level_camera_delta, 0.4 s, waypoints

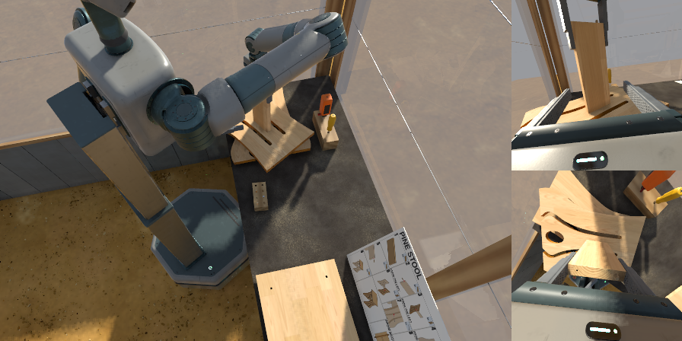R -30 1073 957, 0 100 -1, 67 -1 -75, 100. L -131 1187 931, 98 0 19, 19 -2 -98, 128. Base. Camera 2099, -4 88 48, 100 5 0

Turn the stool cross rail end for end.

R519501498500547501490 L549518509501500501500 B500500500
